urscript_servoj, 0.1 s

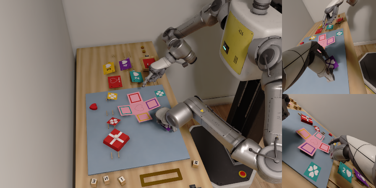R joints 30 39 -67 142 -4 -97 74, 468 -94 81, 19 3 -98, 97 14 19, 0, tips 27 85 102, 31 119 131, 6 44 70, -11 41 63. L joints 29 64 -44 131 77 -56 2, 462 180 56, -20 -10 -97, -45 89 0, 23, tips 15 -23 122, 17 -78 123, 7 -48 74, -11 -44 66. Torso joints 711. Base. Camera 720 895 942, -13 -72 -68, -98 18 0
servoj([0.5265, 0.6891, -1.1776, 2.4748, -0.0710, -1.7002, 1.2934]) # right
rq_move(255) # right
set_thumb([0.027, 0.085, 0.102]) # right
set_index([0.031, 0.119, 0.131]) # right
set_middle([0.006, 0.044, 0.070]) # right
set_ring([-0.011, 0.041, 0.063]) # right
servoj([0.5145, 1.1203, -0.7710, 2.2886, 1.3505, -0.9842, 0.0291]) # left
rq_move(197) # left
set_thumb([0.015, -0.023, 0.122]) # left
set_index([0.017, -0.078, 0.123]) # left
set_middle([0.007, -0.048, 0.074]) # left
set_ring([-0.011, -0.044, 0.066]) # left
set_torso([0.711])
set_base([0.000, 0.000, 0.0000])

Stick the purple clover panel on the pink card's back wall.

servoj([0.5119, 0.6567, -1.2148, 2.4940, -0.1158, -1.7450, 1.2954]) # right
set_index([0.031, 0.118, 0.131]) # right
set_middle([0.006, 0.044, 0.069]) # right
set_ring([-0.010, 0.041, 0.064]) # right
servoj([0.6162, 1.0009, -0.8242, 2.2345, 1.3767, -1.0475, 0.0258]) # left
rq_move(205) # left
set_thumb([0.015, -0.026, 0.121]) # left
set_index([0.018, -0.076, 0.123]) # left
set_base([0.000, 0.000, 0.0001])
